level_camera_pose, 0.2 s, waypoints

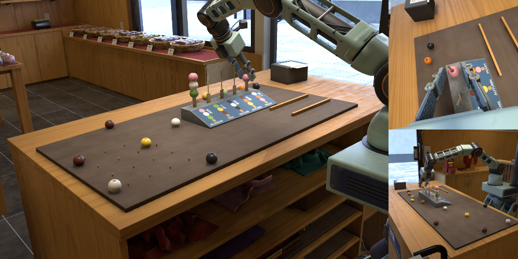R 169 352 1483, 44 81 39, 66 0 -75, 41. Base. Camera 468, -2 35 94, 100 5 0
R542588621544581539566500425041 B500500500

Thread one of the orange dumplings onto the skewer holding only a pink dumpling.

R542584621
